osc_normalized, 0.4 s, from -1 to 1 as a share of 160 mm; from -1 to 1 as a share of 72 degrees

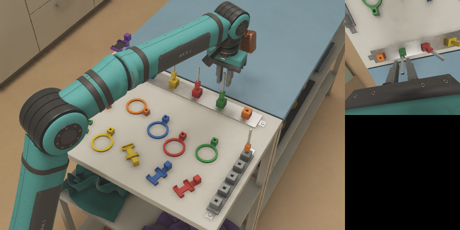R 836 48 117, 0 0 -100, -36 93 0, 20. Camera 101 -671 1089, 40 54 -74, 80 -60 -1

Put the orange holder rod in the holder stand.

[-0.001, 0.004, 0.036, 0.000, 0.000, 0.000, 0.51]
